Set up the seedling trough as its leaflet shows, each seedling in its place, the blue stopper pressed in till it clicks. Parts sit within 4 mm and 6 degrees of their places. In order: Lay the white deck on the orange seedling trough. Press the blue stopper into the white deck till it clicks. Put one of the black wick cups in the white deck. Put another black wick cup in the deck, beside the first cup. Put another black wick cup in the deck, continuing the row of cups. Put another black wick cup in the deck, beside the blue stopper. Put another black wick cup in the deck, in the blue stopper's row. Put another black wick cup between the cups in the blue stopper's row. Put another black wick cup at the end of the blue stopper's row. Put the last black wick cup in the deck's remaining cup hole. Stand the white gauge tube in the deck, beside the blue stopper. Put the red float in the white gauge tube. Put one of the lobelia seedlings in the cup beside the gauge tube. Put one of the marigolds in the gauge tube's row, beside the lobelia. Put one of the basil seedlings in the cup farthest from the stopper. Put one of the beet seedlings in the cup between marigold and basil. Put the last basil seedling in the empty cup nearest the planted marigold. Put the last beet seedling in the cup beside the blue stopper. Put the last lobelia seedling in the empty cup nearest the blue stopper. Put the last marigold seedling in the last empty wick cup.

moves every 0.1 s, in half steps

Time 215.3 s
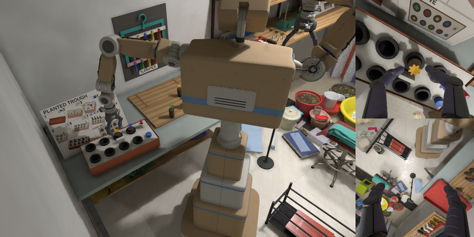C542 R636647538500600500405500531126t500426646i500574647e665579491 L399747516499600500547501588046t500532646i500469646e418624527

L522420538502512504500
L537442562504520504500
L552476583505528506500
L560500590507532507500
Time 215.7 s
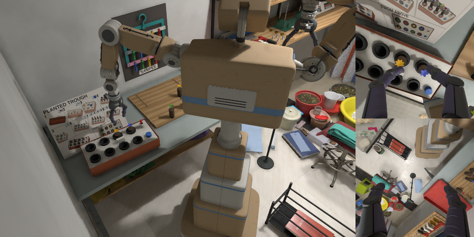C542 R637647538500600500405500531126t500426646i500574647e665579491 L406736528496600503559500581049t500533646i500467646e421610526

L565506591507534509500
L568504587509532507500
L572504582509532507500
L575504580509532507500
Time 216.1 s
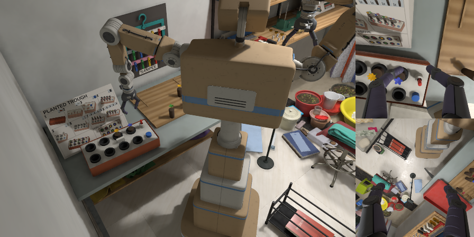C542 R636647538500600500405500531126t500426646i500574647e665579491 L420737548491599510577500564049t500533646i500467646e421612530

L581504579511532507500
L585504575511532505500
L587504571511534505500
L588504567511532505500
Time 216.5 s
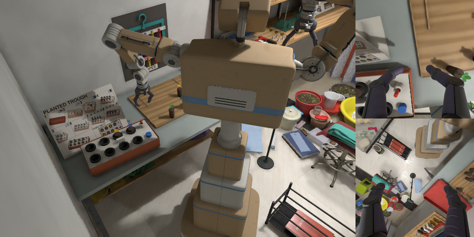C542 R636647538500600500405500531126t500426646i500574647e665579491 L435739563491598518588500547049t500533646i500467646e420621535

L592504564513532505500
L597504559512532503500
L597504553510532503500
L598504547510532503500
